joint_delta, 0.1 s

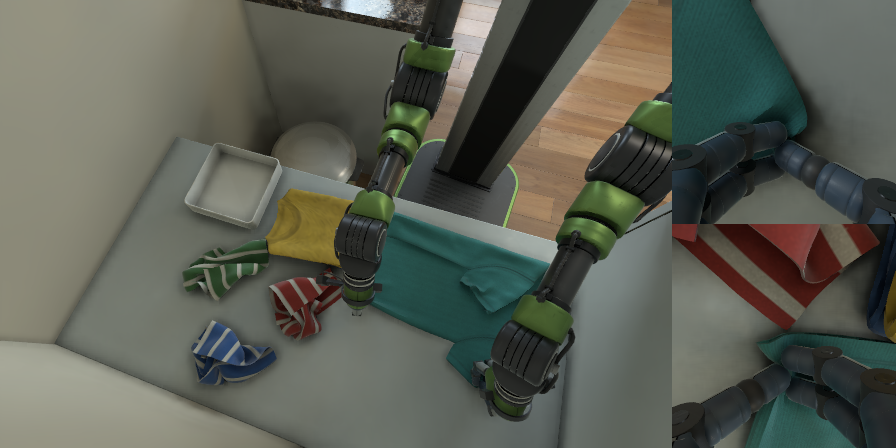R joints -4 27 69 11 -62 162, 685 -165 16, -6 -2 -100, -94 -34 7, 0, tips 0 -5 141, 12 7 144, -12 8 144. L joints -10 44 40 -27 -58 -130, 748 143 15, -6 -4 -100, 85 52 -7, 0, tips 0 3 139, 12 -7 144, -12 -5 143. Torso joints 638. Base. Camera 829 -108 831, -32 -20 -93, -43 90 -5

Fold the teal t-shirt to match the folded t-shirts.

R500496505500499500500t500518490i500483492m500483492 L499494511501495498500t500484491i500516492m500514493 B500500500
